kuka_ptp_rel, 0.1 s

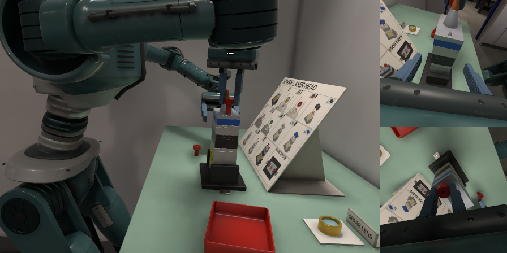R joints 94 24 -79 110 -82 101 -160, 376 -45 220, 0 0 -100, -92 39 0, 24. L joints 78 66 -100 117 -26 35 -91, 376 92 148, 0 -94 -35, -100 0 -1, 84. Torso joints 420. Base. Camera 276 -717 304, 1 97 -22, 100 0 5

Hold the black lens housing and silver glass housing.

R: GRIP(14.7)
